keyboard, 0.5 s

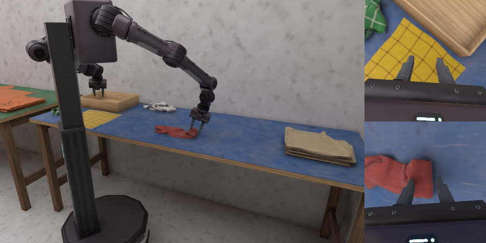R 77 536 1319, -28 95 10, 90 30 -32, 42. L -576 420 1673, -17 88 44, 97 8 21, 43. Base. Camera 576, 0 35 94, 100 0 0

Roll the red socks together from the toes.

R> d1 f18
